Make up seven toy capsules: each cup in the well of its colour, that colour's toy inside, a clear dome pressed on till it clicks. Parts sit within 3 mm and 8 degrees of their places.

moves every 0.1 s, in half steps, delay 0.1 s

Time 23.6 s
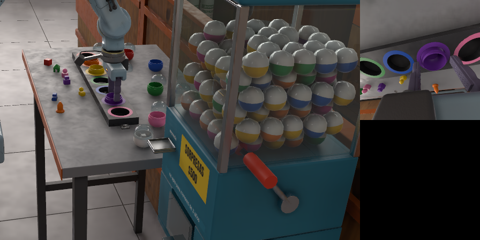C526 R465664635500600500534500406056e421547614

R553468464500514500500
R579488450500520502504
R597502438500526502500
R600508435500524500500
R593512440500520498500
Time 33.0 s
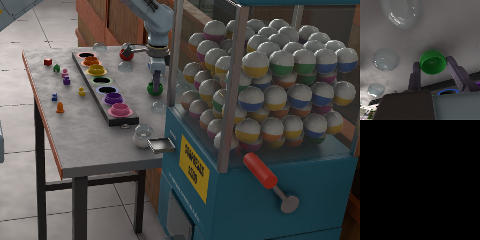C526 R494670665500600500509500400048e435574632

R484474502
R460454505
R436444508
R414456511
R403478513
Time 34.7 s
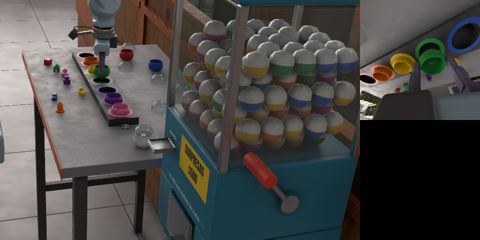C526 R452662671500600500509500400048e409552634

R500524500
R500528500
R500526500
R500522502
R498514502500500500508
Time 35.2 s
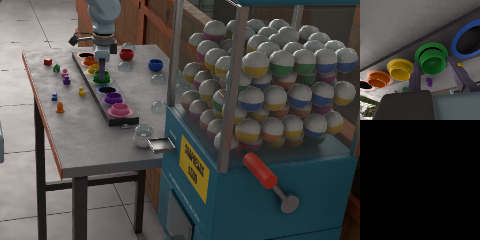C526 R453668671500600500509500400048e411556637

hold
R500502500
hold
hold
R499500504
R499500506
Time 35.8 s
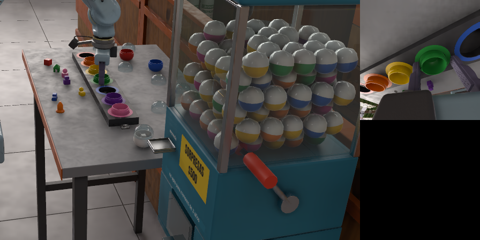C526 R453669671500600500509500400056e412556637

hold
hold
hold
R500488500
R500474500
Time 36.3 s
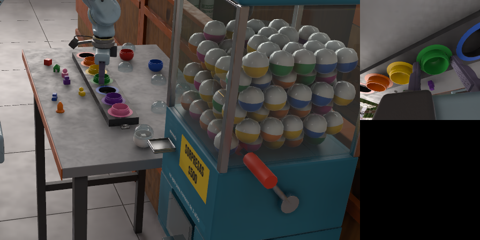C526 R452669672500600500509500400056e412557637

R500456502
R501448506500498500500
R505462521500488500500
R510484545500476500503
R519498576500464500500
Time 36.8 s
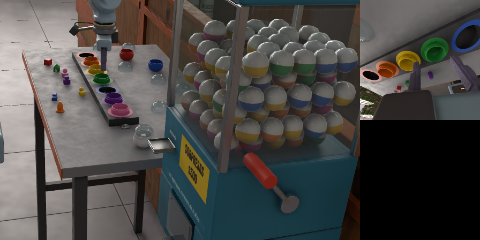C526 R453659675500600500516500401057e409552634

R522500600500454500500
R525502613500448500500
R526502617502448500500
R524500607502454500500
R521500596500460500500
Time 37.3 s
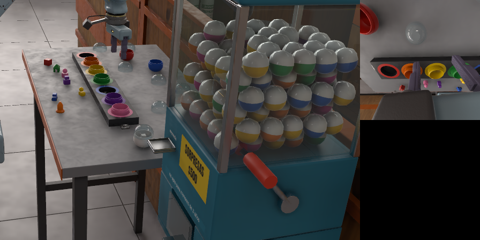C526 R460659706500600500559500420059e416571647

R520500588500464500500
R516502572502474500500
R515500560502484500500
R513500550502490500500
R508502537502494500500
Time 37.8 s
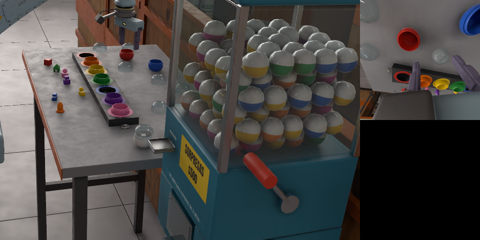C526 R464659725500600500576500435059e420593657

R504500520
hold
hold
hold
hold
B500508500
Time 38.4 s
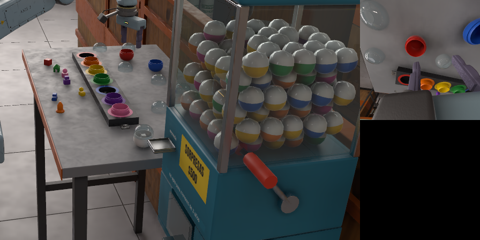C526 R464659727500600501577500436059e420598659

B500519500
B500527500
B500524500
hold
hold
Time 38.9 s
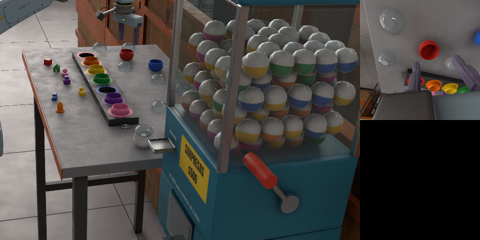C526 R461659736500600500577500436059e417598667

hold
hold
hold
hold
R496514501
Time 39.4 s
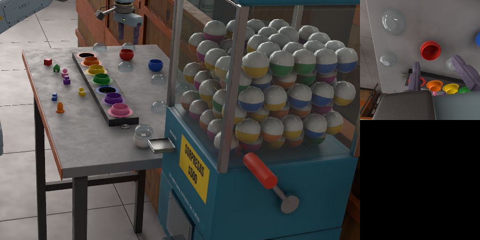C526 R461659736500600501577500436059e417598668

R492530502
R494536501
R498534500
R500530500
R502526500
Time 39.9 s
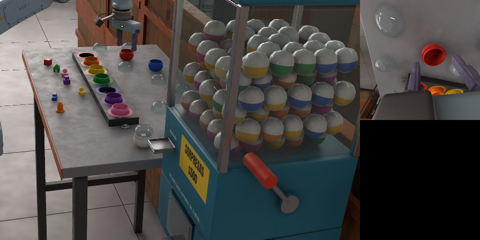C526 R460666736500600500577500436059e417600668

R503520497
R505514495
R503506497
hold
hold
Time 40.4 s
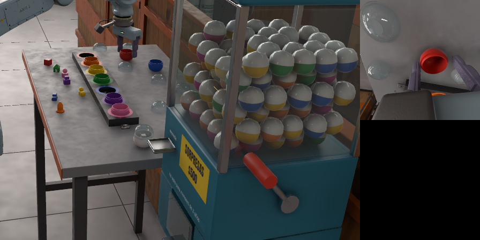C526 R461670735500600501577500436059e418602668

R500500500500500500487
hold
hold
hold
hold
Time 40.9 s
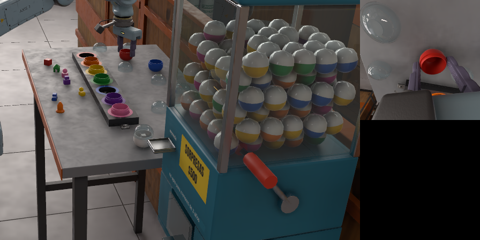C526 R461670736500600501577500436048e418602668

R500498500500500500497
hold
R500500500
hold
R500498500
R498488498
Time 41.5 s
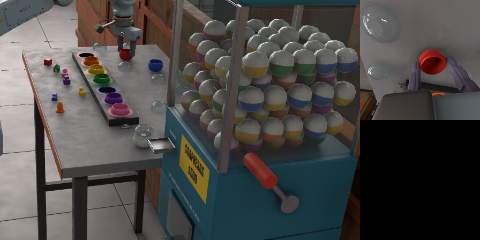C526 R461670736500600501577500436048e418602668

R491476496
R471456488
R449440481
R428452473
R417480467
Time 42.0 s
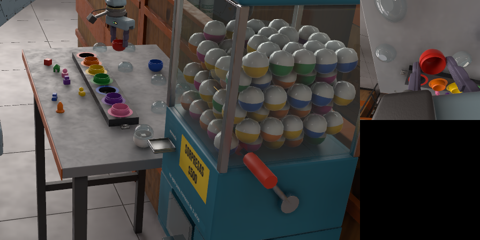C526 R453660732500600501577501436048e414588666

R410496465498498500500
R408502463
R421510468
R448514477
R472512486
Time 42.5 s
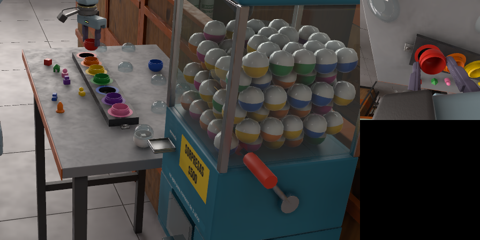C526 R430661723500600500577500436048e400567660

R489506496
R498504500
R500502500
hold
hold
R502512500
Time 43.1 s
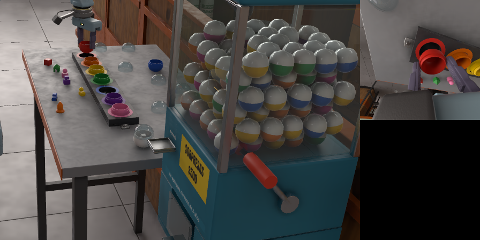C526 R428662722500600500577500436048e400566660

R502524500
R502530500
R500526502
R498520502
R498514502500500500508
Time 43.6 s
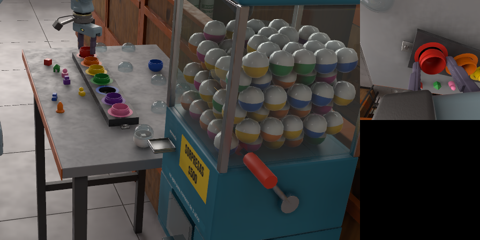C526 R429668722500600500577500436048e401570662

R498506500
hold
R500500500
R500500500
R498500500
R495500503
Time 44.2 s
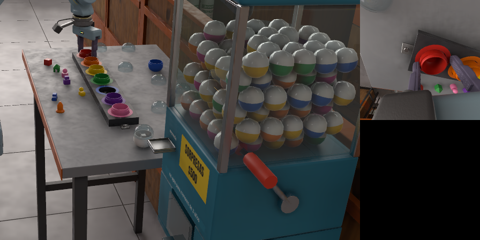C526 R428669723500600500577500436056e401570663

hold
hold
hold
R500486500
R502474500
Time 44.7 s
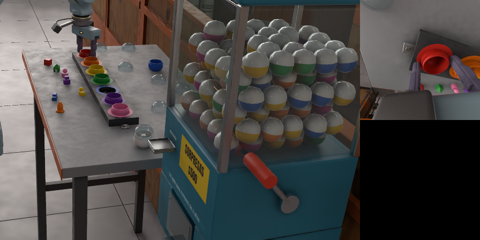C526 R428668723500600500577500436056e400570662

R508470500
R520476498
R546484494
R572494490500500500504
R597502487
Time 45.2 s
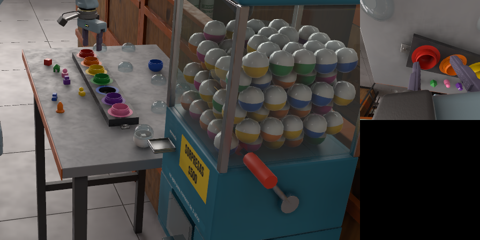C526 R437663722500600500577500436058e405569660

R608502486
R612500485
R613500485
R615500485
R613500483
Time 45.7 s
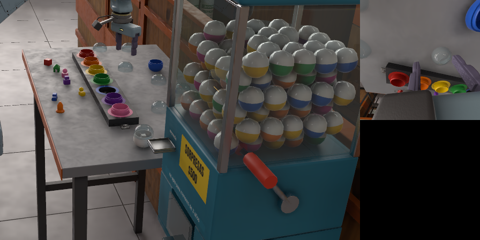C526 R467663718500600500577500436060e421582658

R601502486
R586502489
R556502494
R528500496
R510498498
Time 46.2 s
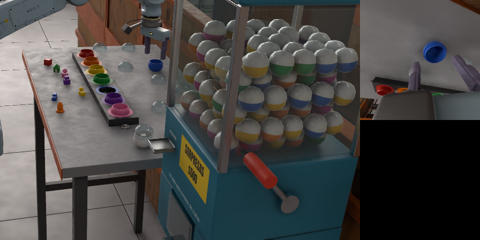C526 R487663715500600500577500436060e432598656

R502500500500502500500
hold
hold
R498512502
R498526502
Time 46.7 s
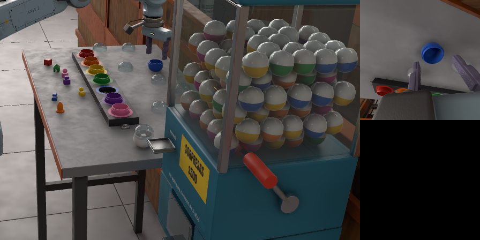C526 R487664715500600500577500436060e432599657

R498532500
R500526500
R503520497
R507516494
R505508495
